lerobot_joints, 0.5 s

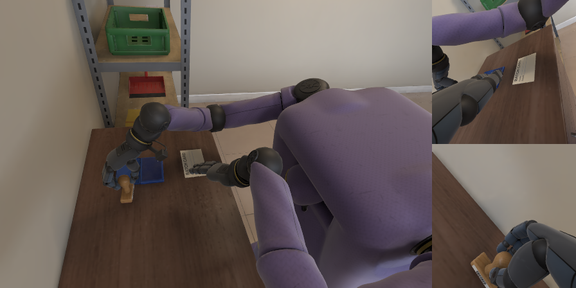R joints 73 21 -42 87 37 -91 29, 655 -151 85, -1 -1 -100, 98 18 -1, 23, tips 19 23 105, 26 61 106, 7 61 106. L joints 106 12 -91 116 -119 68 -116, 411 -83 86, 1 -1 -100, -67 74 -1, 26, tips 51 -88 63, 26 -130 85, 7 -130 85. Torso joints 253. Camera 563 302 607, -23 -71 -66, -97 23 9
{"right_j1.pos": 73.1, "right_j2.pos": 20.7, "right_j3.pos": -42.4, "right_j4.pos": 86.6, "right_j5.pos": 36.9, "right_j6.pos": -90.5, "right_j7.pos": 29.2, "right_grip.pos": 28, "right_thumb_x.pos": 18.6, "right_thumb_y.pos": 22.6, "right_thumb_z.pos": 105.1, "right_index_x.pos": 26.3, "right_index_y.pos": 61.4, "right_index_z.pos": 106.2, "right_middle_x.pos": 7.2, "right_middle_y.pos": 61.4, "right_middle_z.pos": 106.2, "left_j1.pos": 105.8, "left_j2.pos": 11.5, "left_j3.pos": -91.3, "left_j4.pos": 116.4, "left_j5.pos": -118.7, "left_j6.pos": 68.3, "left_j7.pos": -116.1, "left_grip.pos": 31, "left_thumb_x.pos": 50.8, "left_thumb_y.pos": -88.4, "left_thumb_z.pos": 63.1, "left_index_x.pos": 26.3, "left_index_y.pos": -129.6, "left_index_z.pos": 84.9, "left_middle_x.pos": 7.2, "left_middle_y.pos": -129.6, "left_middle_z.pos": 84.9, "t1.pos": 253.4}

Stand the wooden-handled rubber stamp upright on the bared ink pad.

{"right_j1.pos": 67.2, "right_j2.pos": 34.1, "right_j3.pos": -34.4, "right_j4.pos": 103.4, "right_j5.pos": 44.0, "right_j6.pos": -97.1, "right_j7.pos": 29.3, "right_grip.pos": 10, "right_thumb_x.pos": 16.6, "right_thumb_y.pos": 35.6, "right_thumb_z.pos": 102.1, "right_index_x.pos": 26.3, "right_index_y.pos": 51.7, "right_index_z.pos": 103.1, "right_middle_x.pos": 7.2, "right_middle_y.pos": 57.4, "right_middle_z.pos": 105.7, "left_j1.pos": 105.8, "left_j2.pos": 11.6, "left_j3.pos": -91.3, "left_j4.pos": 116.5, "left_j5.pos": -118.7, "left_j6.pos": 68.2, "left_j7.pos": -116.1, "left_grip.pos": 31, "left_thumb_x.pos": 50.8, "left_thumb_y.pos": -88.4, "left_thumb_z.pos": 63.0, "left_index_x.pos": 26.3, "left_index_y.pos": -129.6, "left_index_z.pos": 85.1, "left_middle_x.pos": 7.2, "left_middle_y.pos": -129.5, "left_middle_z.pos": 84.8, "t1.pos": 253.4}
